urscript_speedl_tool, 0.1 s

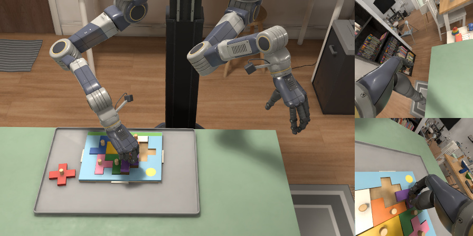R -137 1133 921, 0 100 0, 72 0 -69, 5, tips 15 35 125, 25 54 126, 6 57 125, -10 43 56, -22 42 51. L 334 871 866, 0 100 0, -58 0 82, 96, tips 15 12 123, 21 -106 124, 4 -106 125, -13 -107 122, -28 -104 102. Base. Camera 1990, 2 71 70, 100 -3 0

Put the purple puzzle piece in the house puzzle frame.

speedl(in_tool([-0.002, 0.000, 0.014, -0.01, 0.00, -0.04]), a=5) # right
rq_move(255) # right
set_thumb([0.000, 0.000, 0.000]) # right
set_index([0.000, 0.000, 0.000]) # right
set_middle([0.000, 0.000, 0.000]) # right
set_ring([0.000, 0.000, 0.000]) # right
set_little([0.000, 0.000, 0.000]) # right
speedl(in_tool([0.000, 0.000, 0.000, 0.00, 0.00, 0.00]), a=5) # left
rq_move(0) # left
set_thumb([0.000, 0.000, 0.000]) # left
set_index([0.000, 0.000, 0.000]) # left
set_middle([0.000, 0.000, 0.000]) # left
set_ring([0.000, 0.000, 0.000]) # left
set_little([0.000, 0.000, 0.000]) # left
set_base([0.000, 0.000, 0.00])
